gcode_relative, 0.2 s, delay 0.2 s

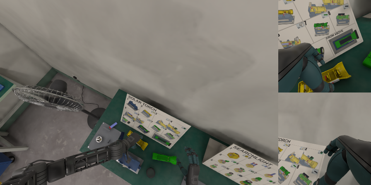R 164 -240 1026, 72 26 -64, 69 -31 65, 80, tips 15 -1 124, 21 94 125, 4 95 125, -12 95 122. L 203 9 863, -15 -26 -95, -85 52 -1, 38, tips 15 -10 124, 15 -83 125, 6 -43 74, -10 -40 66. Base. Head 6 69. Camera 216 6 1789, 36 4 -93, 10 -99 0

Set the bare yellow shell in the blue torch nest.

T1 G91 G1 X0.0 Y0.0 Z0.0 A0.0 B0.0 C0.0 S80.0
T2 G91 G1 X2.2 Y1.3 Z-2.7
